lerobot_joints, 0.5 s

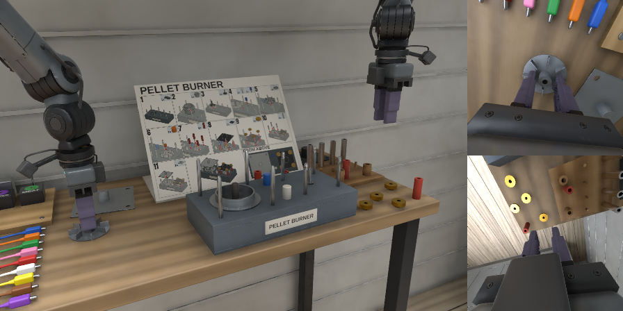R joints 57 77 -95 129 -64 -27 52, 259 -342 187, 0 0 -100, 99 -12 0, 25. L joints 65 49 -122 90 -39 -16 42, 362 334 28, 0 0 -100, 100 6 0, 33. Torso joints 665. Base. Camera -367 312 373, 88 -37 -31, -40 -92 -3
{"right_j1.pos": 57.3, "right_j2.pos": 77.2, "right_j3.pos": -94.5, "right_j4.pos": 128.7, "right_j5.pos": -64.1, "right_j6.pos": -27.5, "right_j7.pos": 52.3, "right_grip.pos": 26, "left_j1.pos": 65.3, "left_j2.pos": 49.1, "left_j3.pos": -121.6, "left_j4.pos": 90.0, "left_j5.pos": -39.1, "left_j6.pos": -15.9, "left_j7.pos": 41.9, "left_grip.pos": 35, "t1.pos": 665.0, "forward.pos": 0.0, "left.pos": 0.0, "turn_left.pos": 0.0}

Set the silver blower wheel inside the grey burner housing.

{"right_j1.pos": 57.3, "right_j2.pos": 77.1, "right_j3.pos": -94.5, "right_j4.pos": 128.6, "right_j5.pos": -64.1, "right_j6.pos": -27.5, "right_j7.pos": 52.3, "right_grip.pos": 26, "left_j1.pos": 67.3, "left_j2.pos": 51.0, "left_j3.pos": -121.0, "left_j4.pos": 93.4, "left_j5.pos": -41.5, "left_j6.pos": -16.7, "left_j7.pos": 42.8, "left_grip.pos": 12, "t1.pos": 665.1, "forward.pos": -0.1, "left.pos": 0.1, "turn_left.pos": 0.0}
